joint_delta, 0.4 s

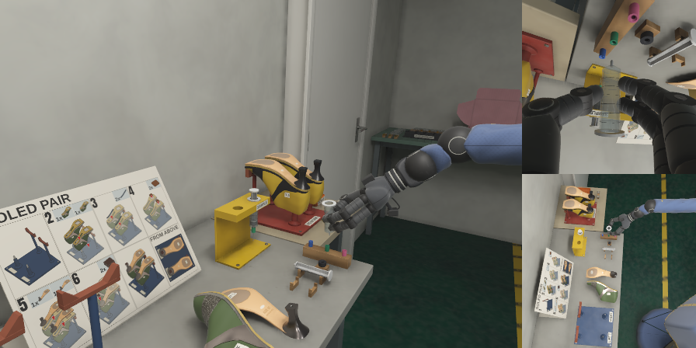R joints 81 36 -92 93 -33 6 -19, 910 60 981, 26 74 -62, -96 29 -7, 18, tips 0 -19 176, 15 21 177, -15 22 177. Torso joints 730. Base. Camera -11 377 1380, 95 -12 -28, -12 -99 2

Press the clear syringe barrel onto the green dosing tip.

R481503518492502510553485t500520491i500485495m500485495 B500500500
